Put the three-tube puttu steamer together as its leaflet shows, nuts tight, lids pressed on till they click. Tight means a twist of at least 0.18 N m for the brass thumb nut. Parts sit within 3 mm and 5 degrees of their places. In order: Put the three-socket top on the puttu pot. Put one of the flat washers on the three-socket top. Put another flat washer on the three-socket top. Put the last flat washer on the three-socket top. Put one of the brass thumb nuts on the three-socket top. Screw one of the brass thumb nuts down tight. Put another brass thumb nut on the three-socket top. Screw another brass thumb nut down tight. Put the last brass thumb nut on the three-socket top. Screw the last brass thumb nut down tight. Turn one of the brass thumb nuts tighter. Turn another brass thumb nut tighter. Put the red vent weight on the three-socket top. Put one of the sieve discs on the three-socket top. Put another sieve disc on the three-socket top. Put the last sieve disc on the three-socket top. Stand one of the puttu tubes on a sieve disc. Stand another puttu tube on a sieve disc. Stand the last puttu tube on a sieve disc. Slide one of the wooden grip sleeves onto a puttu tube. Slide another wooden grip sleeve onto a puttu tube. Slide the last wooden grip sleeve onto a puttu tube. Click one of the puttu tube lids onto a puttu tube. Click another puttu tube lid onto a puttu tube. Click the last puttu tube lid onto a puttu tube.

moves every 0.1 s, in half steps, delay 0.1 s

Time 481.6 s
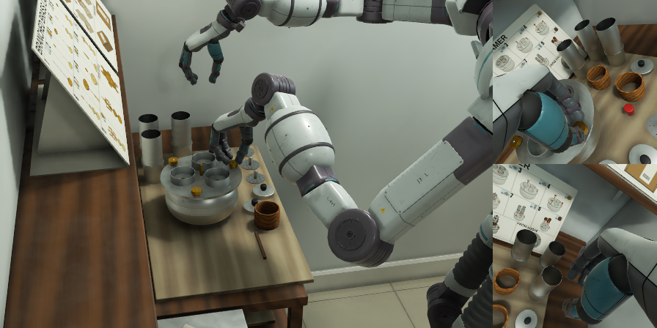C531 R473726743500600500400500507032t521531653i534584655m509584654e602688790 L496755678501600501599499489010t521457653i533427655m509426655e567746579

L499512497497580503500e486474421
L497510492497616501500e475456392
L497510492500620500500m501501500
L495510496503612499500
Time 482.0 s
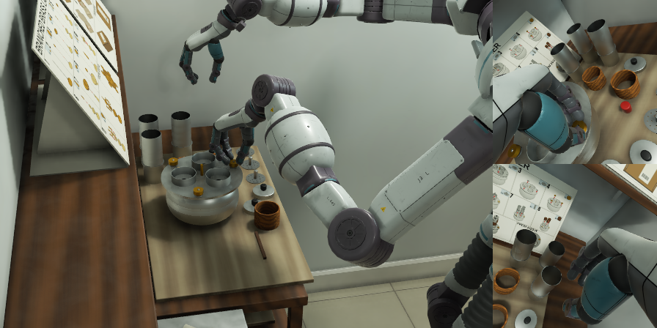C531 R473726742500600500400500507032t521531653i534584655m509584654e602688790 L496755678500600498583500444012t523458653i534424655m509426655e562738564

L496508498503604497500i500504499
L497506497502600496500i500506499
L495500496502600496500t499497499i499506498
L495496498502592496500t498496499i499507498
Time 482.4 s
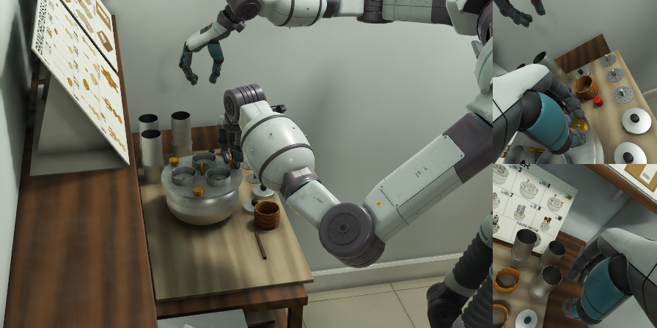C531 R473726743500600500400500507032t521531653i534584655m509584654e602688790 L495756678499600498525499403015t522461654i535422656m509427654e555728559

L497492501503532497500t499495499i498508498
L500488500503460499500t500494499i498508498
L505490498501414498500i498507498
L505492498500402500500t501495499i499505498e536542488
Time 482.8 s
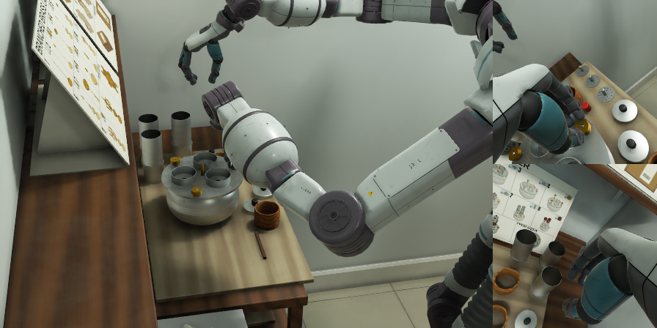C531 R472727743500600500400500507032t521531653i534584655m509584654e602688790 L495755677500600499518499402009t520457653i533429654m509427655e555728558

L504498502500400500500t501500500i500499500
L502502505499398502500t501502500i501496501
L503500508498392504500
L503502508498386504500
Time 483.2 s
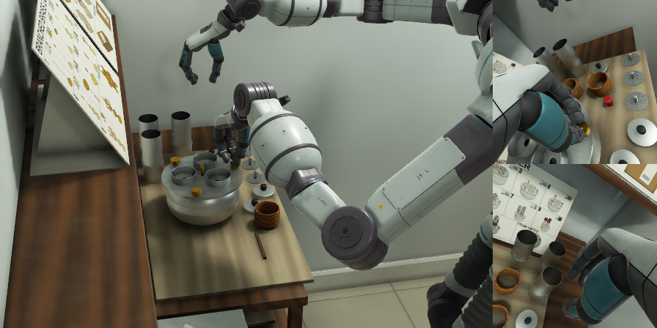C531 R473726742500600500400500507032t521531653i534584655m509584654e602688790 L495754677502600500577499436008t521456653i533429654m509427655e562738564

L504506506498378504500
L502508505497396503500
L502504505497440503500t500501501e503510565
Li500499500
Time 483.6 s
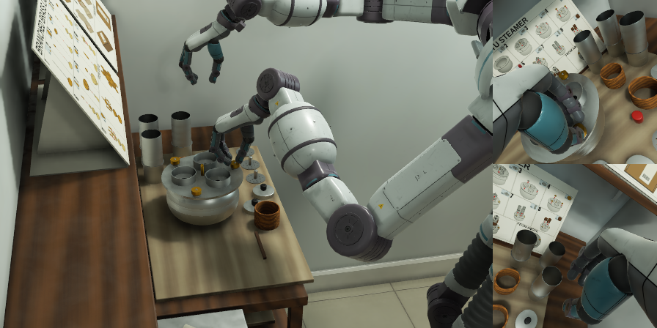C531 R473726743500600500400500507032t521531653i534584655m509584654e602688790 L496755678501600502600499506008t520456653i534428654m509427655e566744581

hold
Lt501501500
L503506499498506499500t501501500
L506510496498546499500t501501500
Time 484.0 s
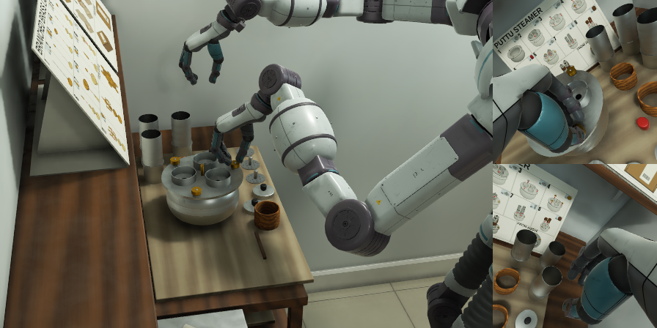C531 R473726742500600500400500507032t521531653i534584655m509584654e602688790 L496755678500600501600500509010t521457653i534427654m510427655e565744582

L509514491498592499500
L507514485500618500500e488466378
L503514488501620498500t497504501
L498514490503614497500m499501499
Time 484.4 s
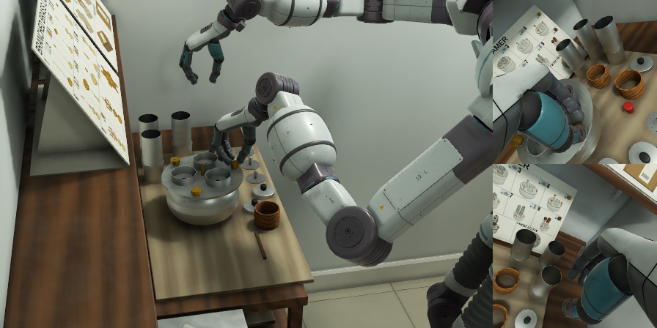C531 R473726743500600500400500507032t521531653i534584655m509584654e602688790 L497755677499600498587500450007t526454652i534427654m509426655e562737563

L496514494503606497500t494506501
L495510496503602497500t494505501
L495508498502600496500t493504501i500502500m500501500
L493504497502600496500t493503501
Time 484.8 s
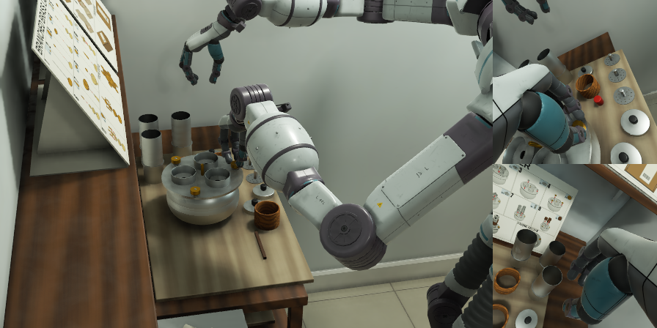C531 R473726743500600500400500507032t521531653i534584655m509584654e602688790 L497756677499600499531499405013t522460654i534425655m508426654e555727556

L494498499503580497500
L496498498503544497500t499498500i499504500m501500501
L500498500501514498500t502497499i499505499
L501498498t503497499
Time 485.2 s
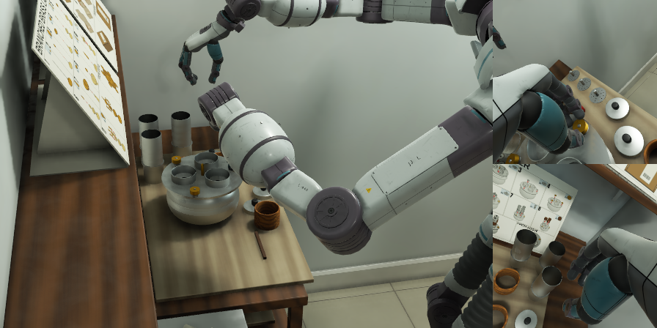C531 R472726743500600500400500507032t521531653i534584655m509584654e601688790 L496756677500600500487500401015t518461654i534424656m509427655e551723560

Lt504496499i499506498
L499502497500494500500t503498499i499504498m500499499
L503500499498462499500t503502499i499500498m500495499e518522484
L506496501498428499500t502507500i499495499m500492500e544554485
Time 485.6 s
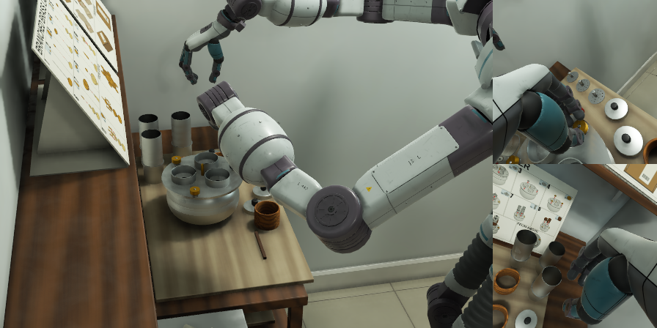C531 R473726743500600500400500507032t521531653i534584655m509584654e602688790 L496755676500600500491500400012t521459653i534425655m509427654e552724559

L508496502500408500500t502509500i499493499m500493501
L506496501501402503500t500506500e549558498
L504500502501400503500t499502500i501497501
L505508504499398502500
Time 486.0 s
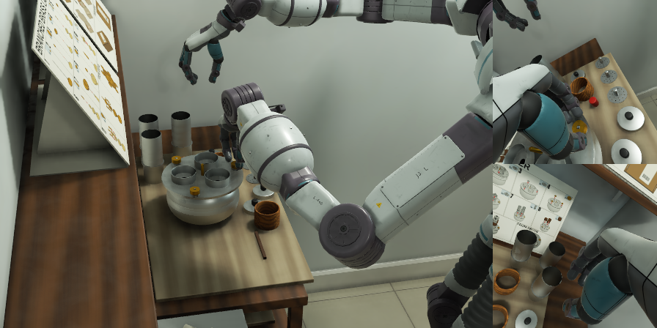C531 R473726742500600500400500507032t521531653i534584655m509584654e602688790 L497755676501600500551499414027t523467653i533419653m509419655e561736559

L502510505499398502500
L502510505498398504500t500499500
L502510505497398503500e516534584
L502508505497400503500e503518589
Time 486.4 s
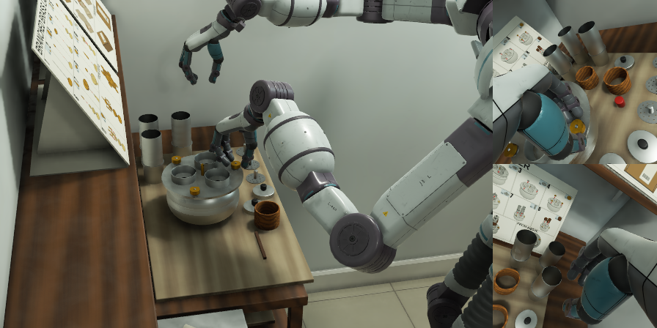C531 R473726743500600500400500507032t521531653i534584655m509584654e602688790 L497757677501600501595499468027t522466653i534418655m509419655e567745572

L501506503497428503500e500506568
L501502503497466503500
L500500500
hold
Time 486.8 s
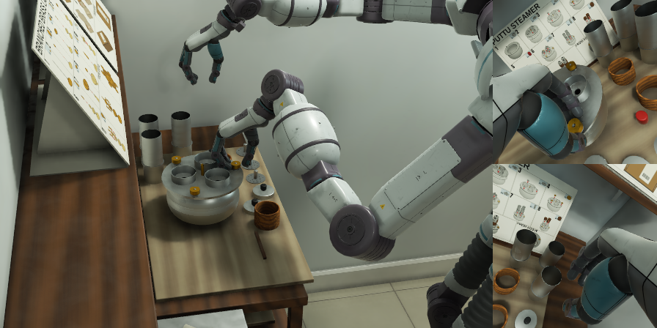C531 R473726743500600500400500507032t521531653i534584655m509584654e602688790 L497757677500600501600500509027t522466653i534418655m509419655e567746580

hold
hold
hold
hold
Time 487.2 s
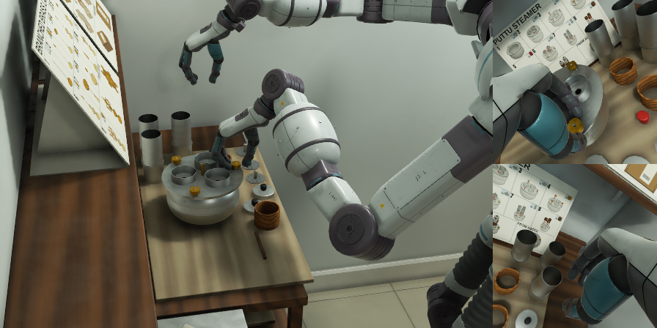C531 R473726743500600500400500507032t521531653i534584655m509584654e602688790 L497758677500600500600500509027t522466653i534418655m509419655e567746580

hold
L501500498i500501500m500501500
L502500496501502498500t500497500i500505500m500505500
Lt500493500i500505500m500506500
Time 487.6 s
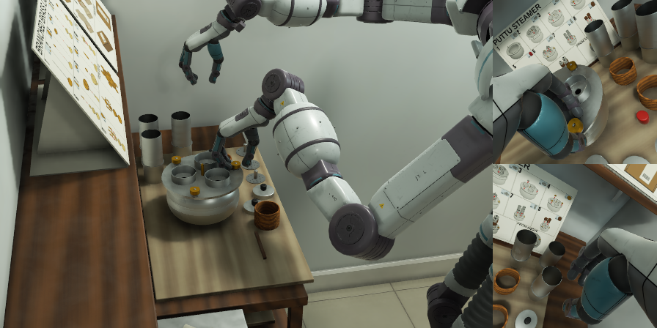C531 R473726743500600500400500507032t521531653i534584655m509584654e602688790 L498757677500600500600500508025t522465653i534420655m509420655e567746580

L499500497500502500500t499490501i500506500m500501500
L500502500500502500500t499497500i500503500
L500502500500508500500t500495498i499504499m499506498
L501502498500536500500t502481493i498510496m499514495
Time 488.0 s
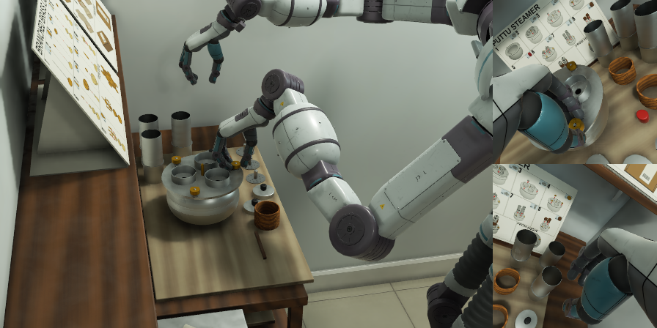C531 R473726743500600500400500507032t521531653i534584655m509584654e602688790 L498757677500600500600500505018t522461654i534423655m509422655e567746579

L501502498500568500500t503476491i498513495m499516494
L500500496500586500500t502472489i498515494m499516493e485472412
L500500496501592498500t501469487i497516494m499515493
L499500497503592499500t499467485i496518493m499516492
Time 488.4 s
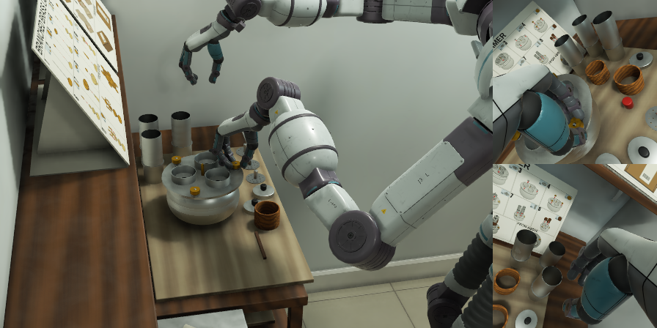C531 R473726742500600500400500507032t521531653i534584655m509584654e602688790 L498758676500600498589499454012t527458652i535425654m508426654e564741565

L498498499503586497500t497468486
L498498499503556497500m500513494
Lt495470487i497520493m501513494
hold
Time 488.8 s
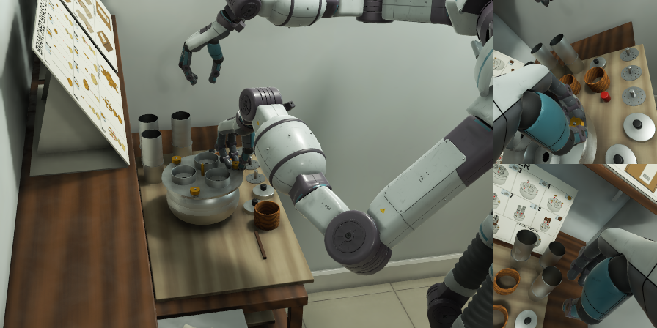C531 R472726742500600500400500507032t521531653i534584655m509584654e602688790 L497758676500600499564499423010t528457652i534424654m507428653e562735557

hold
L501498503502502501500t494469486m500512494
Lt493470487i496519493
hold
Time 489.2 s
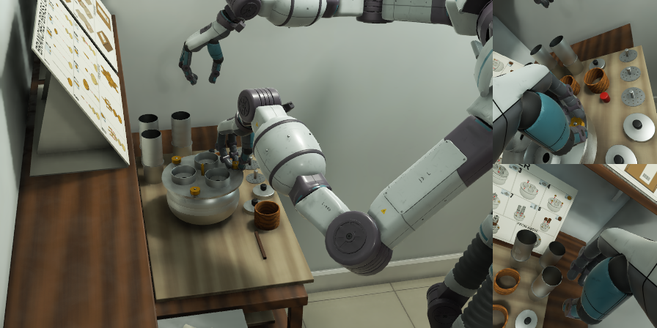C531 R473726742500600500400500507032t521531653i534584655m509584654e602688790 L497758676500600500564500423011t528457652i535424655m508428653e562736557

hold
L499498502500522500500t492471487m500511495
L499498502500540500500
L498498499500534500500
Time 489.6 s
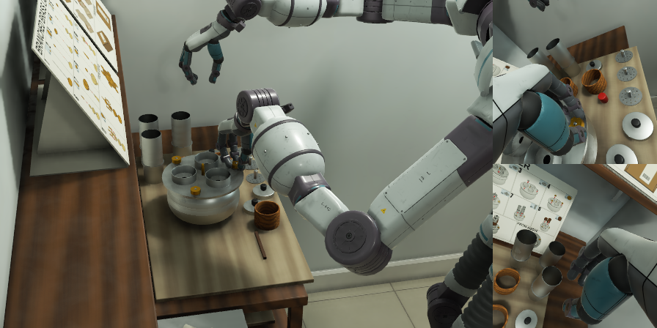C531 R473726743500600500400500507032t521531653i534584655m509584654e602688790 L497758676500600500554500416011t525457652i535424655m508428654e561734556

hold
L500498500
hold
Lt493471488
hold
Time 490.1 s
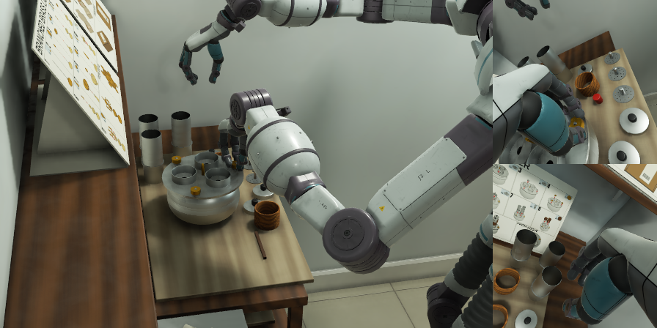C531 R473726743500600500400500507032t521531653i534584655m509584654e602688790 L497758676500600500549500413011t524457652i535424655m508428654e560733556

hold
L501496498
Lt494472488i496518493m501510495
hold
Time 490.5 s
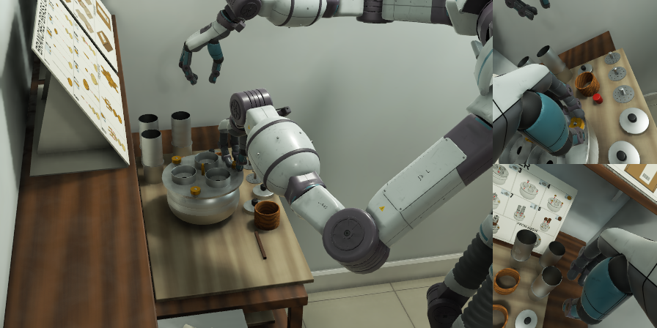C531 R473726743500600500400500507032t521531653i534584655m509584654e602688790 L497758676500600500549500413012t522458652i535424655m508428654e560733555

hold
L499498502500524500500
L499498502500542500500m500510495
L497496501500534500500t496472488
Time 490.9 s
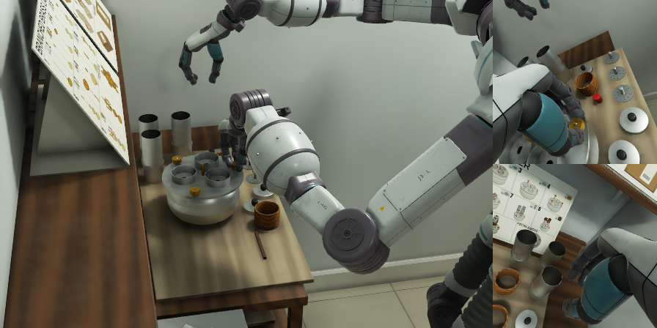C531 R473726743500600500400500507032t521531653i534584655m509584654e602688790 L497758676500600500540500409012t521458652i535424655m509427654e558731555

hold
hold
hold
L500498500500524500500t497471487i496520492m500511495
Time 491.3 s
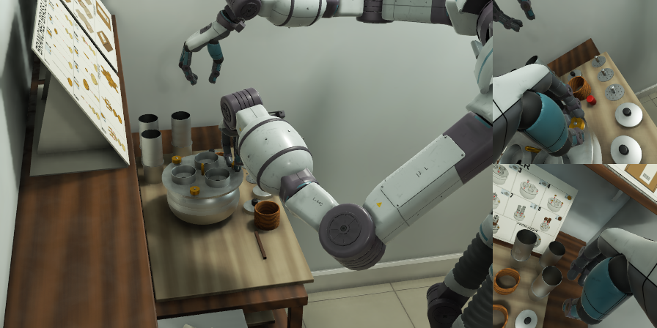C531 R473726743500600500400500507032t521531653i534584655m509584654e602688790 L497758676500600500531500405012t521458652i535424655m509427654e558730555

L499496502500542500500
L499494502500536500500
Lt497469487
Li496520492
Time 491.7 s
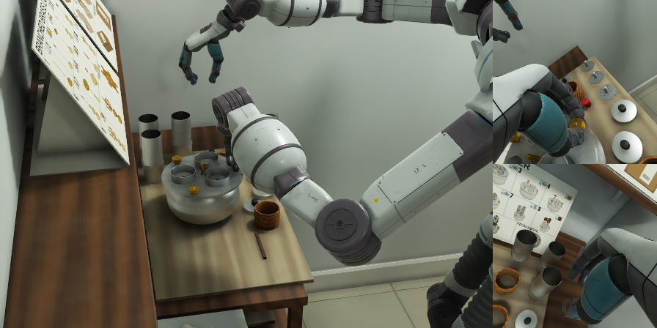C531 R472726743500600500400500507032t521531653i534584655m509584654e602688790 L497757676500600500513500401012t521458652i535424654m509427654e555728557

Lt497468486
hold
hold
hold
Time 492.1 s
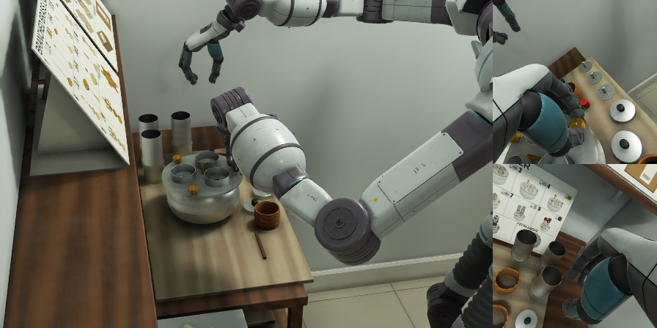C531 R473726742500600500400500507032t521531653i534584655m509584654e602688790 L497757676500600500513500401012t521458652i535424654m509427654e555728557

L499498502500518500500
L499498502500532500500
L499496502500526500500
hold
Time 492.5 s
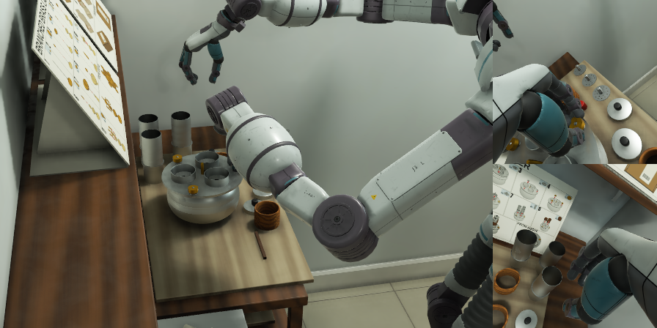C531 R473726743500600500400500507032t521531653i534584655m509584654e602688790 L497757676500600500499500400012t522458652i535424655m509427654e554726558

hold
hold
hold
Lt498483495i498511497m500506498
Lt501500500i500501500m500501500
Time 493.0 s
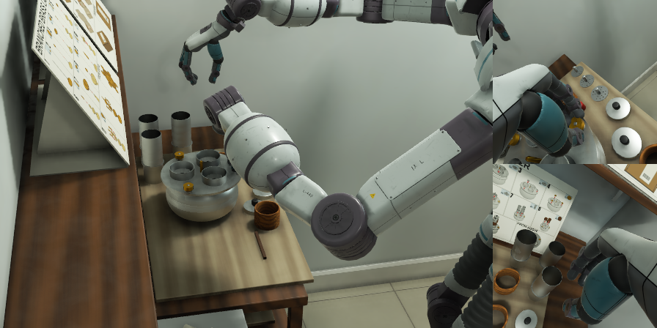C531 R473726743500600500400500507032t521531653i534584655m509584654e602688790 L497757676500600500499500400012t521458652i535424654m509427654e554726558

Lt500501500i500499500m500499500
hold
Lt499500499i499499499m500499499
Lm500499499
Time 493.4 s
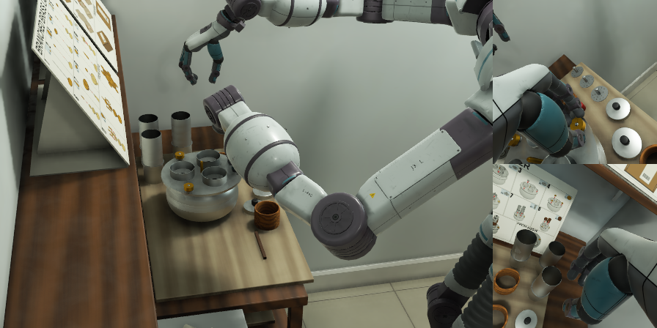C531 R473726743500600500400500507032t521531653i534584655m509584654e602688790 L497757676500600500498500400017t521461652i535422655m509425654e553726559

Lt499503500i500495500m500495500
Lt499508500i500492500m500490500
Lt500508501i499494500m500490500
Lt500504501i499498500m500495500
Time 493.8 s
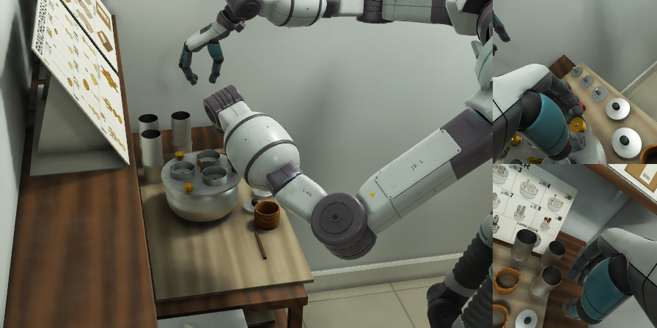C531 R473726743500600500400500507032t521531653i534584655m509584654e602688790 L497757676500600500498500400032t521468652i534415654m509416654e553726559

L498490499m500500501
L497472497i500501500
L493456492500494500500t501499500i500501500m500501500
L486450487500482500500
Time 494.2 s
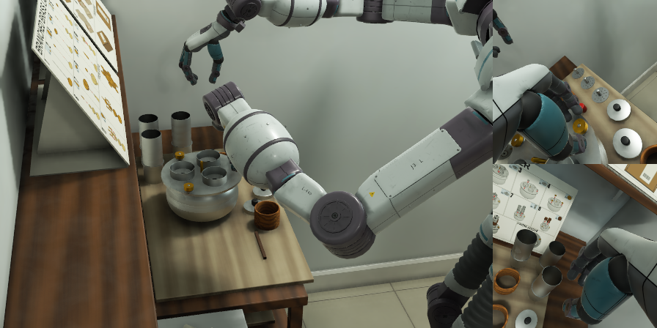C531 R473726743500600500400500507032t521531653i534584655m509584654e602688790 L496752676500600500499500400033t521469653i534415654m509416655e552724558

L481458480498468499500
L477468478500454500500
L477480478500446500500
L477488478500442500500e510504474
